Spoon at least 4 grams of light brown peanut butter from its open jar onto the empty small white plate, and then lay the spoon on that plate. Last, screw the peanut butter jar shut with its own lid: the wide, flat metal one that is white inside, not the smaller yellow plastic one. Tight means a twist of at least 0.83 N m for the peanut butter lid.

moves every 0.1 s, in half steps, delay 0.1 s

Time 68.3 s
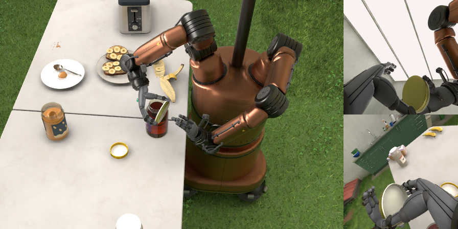C548 R499788512587525458451549428081t513491603i518585604m503586605r489583602e529718547 L512790509411462527486577562081t513528592i518393592m503393593r489392590e599775516

L466490512t500488507i500507504m500503502
L451486516502502504500t500496503i500502501m500500501
L450486518501502506500t500487507i500507504m500504502
L458488516t500504498i500499500m500501502
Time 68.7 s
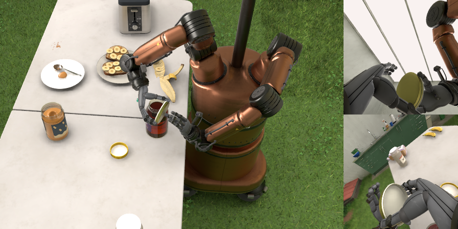C548 R499788513587525458451549428081t513491603i518585604m503586605r489583602e529718547 L503788511413459527484576563081t512521597i518397595m503394595r489395593e592777519

L467490515t500497501i500503502m500503501
L477492511t500507496i500497499m500500501
Rt497507501r501497501 L489496505i500498499
Lt500505497m500499500
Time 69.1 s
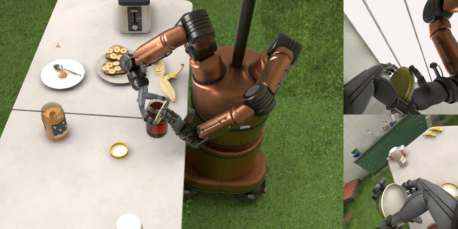C548 R499788513587525458451549428081t512491603i518585604m503586605r490583602e529718547 L498786513413459527484576563081t513524595i518397595m503396596r489395593e588778521

Lt500503498
hold
Li500512508m500512508r500513508
hold
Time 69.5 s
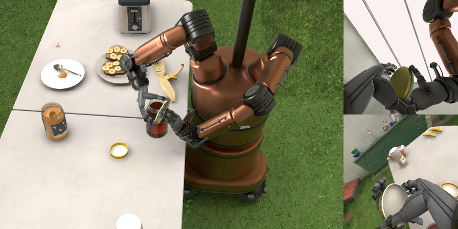C548 R499788513587525458451549428081t512490603i518585604m503586605r490583602e529718547 L498786513413459527484576563081t513526594i518401599m503400600r489401597e588778521

Li500513508m500513507r500513507
Li500514505m500513503r500513503
Rt500507502r501498500 Li500501500m500513501r500512501
Lm500510501r500507501
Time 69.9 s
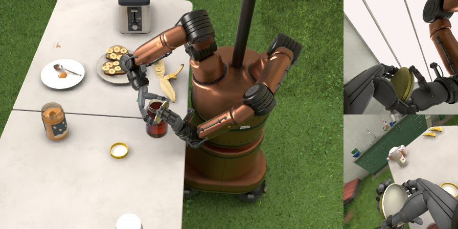C548 R499788513587525458451549428081t511489603i517585604m503586605r490583602e529718547 L498786513413459527484576563081t513526594i518409603m503414605r490417602e589778521

Lt500498501i499500500m500501500
Rt502509502i499494502 Lt500494504i499505502m500502501
Lt500489506i500508503m500504501r500502500
Lt500489506i500509503m500506501
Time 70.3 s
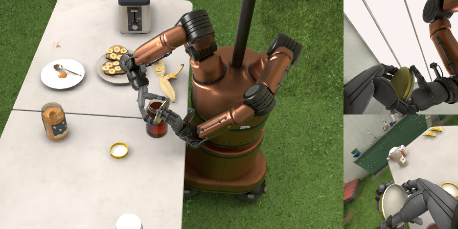C548 R499788513587525458451549428081t511489603i517585605m503585605r490583602e529718547 L498786513413459527484576563081t513521597i518410603m503414605r489417602e589778521

Lm500507501r500503500
Lt499495502i500509503m500508500r500504500
hold
Lt498498500i500509503m500508500r501504501
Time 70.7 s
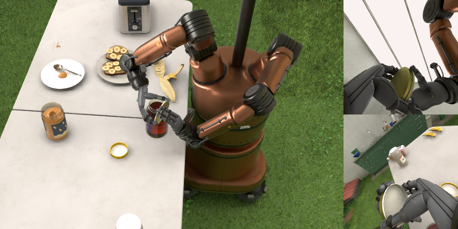C548 R499788513587525458451549428081t512490603i517585605m503585605r490583602e529718547 L498786513413459527484576563081t514518599i518410604m503414605r489418602e589778521

Lt498498501
Lt499496502i500505502m500504501r500502500
Lt501495503i500501500m500500501r500500499
Lt501497501i500498499m500498500r500498499
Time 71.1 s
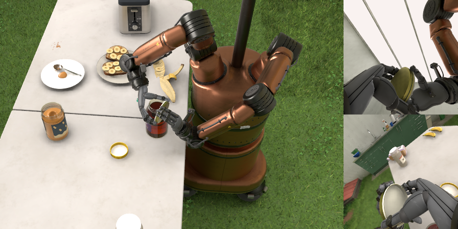C548 R499788513587525458451549428081t512490603i517585605m503585605r490583602e529718547 L498786513413459527484576563081t513522597i518408603m503414606r489418602e589778520

Lt501501499i500497498m500496499r500496500
Rt502508502i500494501r500498501 Lt501502499i500497498m500496499r500495500
Lt500501499i500498498m500497499r500497500
Li500498498
